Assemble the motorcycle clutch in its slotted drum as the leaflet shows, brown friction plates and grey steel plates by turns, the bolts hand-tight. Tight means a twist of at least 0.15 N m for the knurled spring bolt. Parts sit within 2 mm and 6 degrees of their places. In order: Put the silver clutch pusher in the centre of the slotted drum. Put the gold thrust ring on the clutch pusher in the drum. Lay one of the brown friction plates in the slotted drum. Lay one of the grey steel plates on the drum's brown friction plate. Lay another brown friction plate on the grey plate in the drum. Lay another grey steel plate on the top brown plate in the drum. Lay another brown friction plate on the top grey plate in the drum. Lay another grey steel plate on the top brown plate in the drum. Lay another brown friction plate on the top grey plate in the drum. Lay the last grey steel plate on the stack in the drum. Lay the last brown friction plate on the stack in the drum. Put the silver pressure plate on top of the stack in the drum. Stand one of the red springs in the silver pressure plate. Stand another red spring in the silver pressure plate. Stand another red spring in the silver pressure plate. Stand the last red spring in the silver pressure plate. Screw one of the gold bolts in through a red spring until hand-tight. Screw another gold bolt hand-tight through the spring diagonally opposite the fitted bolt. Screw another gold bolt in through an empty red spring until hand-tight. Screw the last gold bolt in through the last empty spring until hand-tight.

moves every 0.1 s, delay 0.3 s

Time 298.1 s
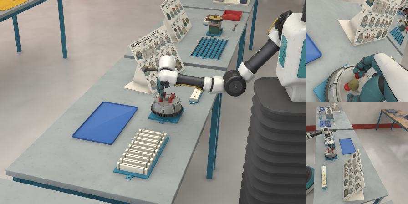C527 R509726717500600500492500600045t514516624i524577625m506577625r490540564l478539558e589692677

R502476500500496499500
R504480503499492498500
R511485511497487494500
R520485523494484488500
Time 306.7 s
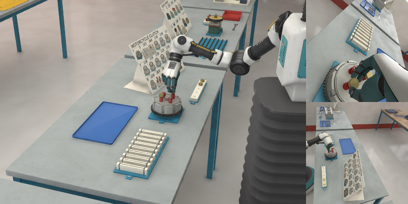C527 R523724724500600500462500407017t515530624i523562625m506562625r490543556l478542551e604687723

R501499499500512500500
R502499500501529500500
R502499500501546500500
R502499499501556500500
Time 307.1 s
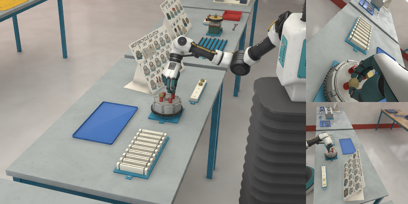C527 R523725724500600500458500409017t515530624i523562625m506562625r490543556l478542551e604687723

R502500499500558501500
R501500499500558501500i499490496
R501499499500559501500
R501499499501558500500
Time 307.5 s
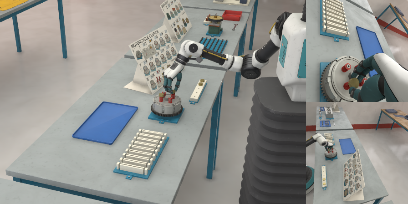C527 R524725724501600500414501448017t515531624i524563625m505562625r490543556l478542551e617692725

R501499499501559500500
R501499499501559499500
R501499499501559499500
R501499499501559499500
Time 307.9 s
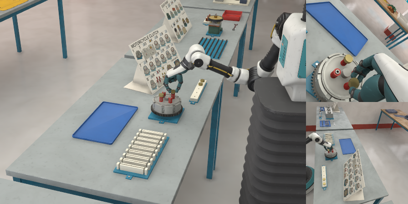C527 R524725724500600499403500523016t515531624i525562625m505561625r490543556l478542551e622702710

R501499498501559500500
R501499498501558500500
R501499498501558499500
R500499499500558499500
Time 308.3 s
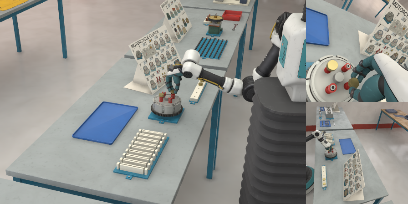C527 R524725724500600499449501586016t515530624i525562625m505561625r490543556l478542551e612704688

R500499499500554500500t503516495m500494498
R501499499501536500500
hold
R501499499500503500500
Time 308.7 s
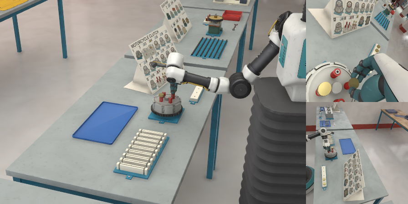C527 R524725724500600500524500597016t514530624i525562624m505561625r490543556l478542551e596697681

hold
hold
R501499499500498500500t502508498i499495499m500497499
R501499499500495500500t500501500i500500501m500500501
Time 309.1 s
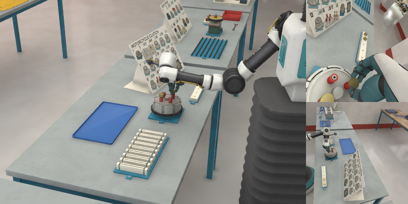C527 R524725724500600501546499589016t515530624i525562624m505561625r490543556l478542551e589692682

R501499499500488500500t500498500i500502500m500502500
R500499500500478500500t500498500i500503500m500503500
R500499499499461500500i500502499
R500498499499447500500
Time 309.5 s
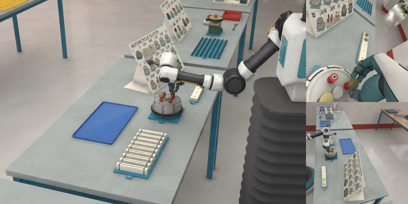C527 R524725724500600501542499591018t515529624i525563625m505562625r490543556l478542551e589692682

R501498499500439501500i500499500
R501498499501437501500
R501497499501437501500i500499500m500502500r500500501l500500501
R500497499500438501500i500501500r500499502l500499501
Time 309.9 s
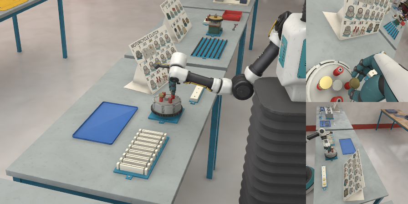C527 R523725724501600499487501599022t515528624i525565624m505564625r490543556l478542551e599699682

R500498499500439501500
R500498498499441501500l500500501
R500498498499442500500r500500501l501500501
R501497498499442500500r500500501l501500501
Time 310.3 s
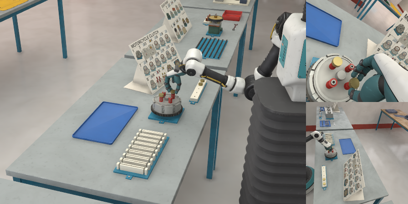C527 R523725724501600501417500556023t515527624i525565625m505566625r490542557l478541552e615705692

R501498498499443500500
R501497499499443500500i499501500m501500500r500499503l501498503
R500497499498443500500t500499500m501501500r500499505l500498503
R500497500498443500500l500499502
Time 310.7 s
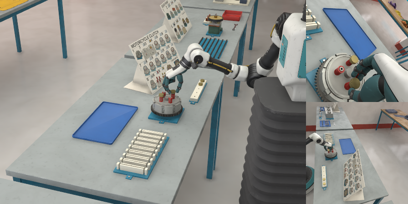C527 R524725724501600501402501481023t515527624i525565625m505566625r490542559l478541553e622700714

R500497500499443500500r500499504l500500502
R501497499499441500500r500500502
R501497499499445499500r500500502l500500502
R501496498499464499500l500500502
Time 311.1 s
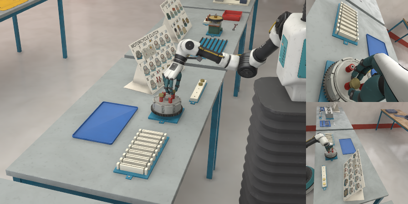C527 R524725724500600501442501418025t515527624i524566625m506567625r490541563l478539555e613691724

hold
R502497499500497499500l500500502
hold
hold
